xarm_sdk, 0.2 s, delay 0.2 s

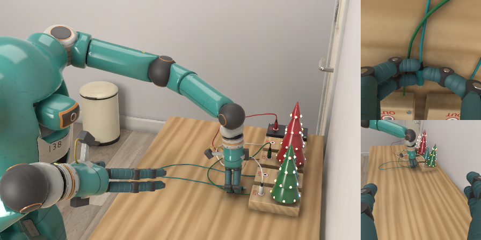R 479 -351 324, 37 86 -34, 93 -33 17, 126, tips 0 -75 146, 12 74 147, -12 74 147. L 622 123 1, 11 0 -99, 0 100 0, 3, tips 0 10 129, 12 -9 129, -12 -11 130. Base. Camera 787 -1111 846, -23 86 -45, 96 27 1
right.set_servo_cartesian([478.9, -351.4, 323.6, 154.2, -67.5, 94.5])
right.set_gripper_position(850)
right.move_thumb(0.0, -74.9, 145.6)
right.move_index(11.5, 73.6, 146.7)
right.move_middle(-11.5, 73.6, 146.7)
left.set_servo_cartesian([621.8, 122.7, 0.6, 179.9, 6.1, -179.7])
left.set_gripper_position(21)
left.move_thumb(0.0, 10.4, 129.2)
left.move_index(11.5, -8.9, 129.3)
left.move_middle(-11.5, -10.9, 130.5)
base.move(0.0, 0.0, 0.0)

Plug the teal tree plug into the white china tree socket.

right.set_servo_cartesian([478.8, -351.4, 323.8, 154.3, -67.5, 94.5])
left.set_servo_cartesian([618.9, 123.0, 37.9, 180.6, 7.3, -177.0])
left.set_gripper_position(0)
left.move_thumb(0.0, -9.5, 113.3)
left.move_index(11.5, 7.1, 119.3)
left.move_middle(-11.5, 8.2, 118.5)
